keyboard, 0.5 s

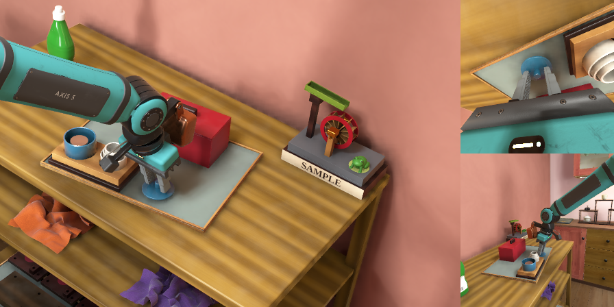R -53 997 1146, 17 96 22, -80 0 60, 29. Camera 1032, 6 62 78, 100 -9 0

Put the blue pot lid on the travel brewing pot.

> a1 f1 x20
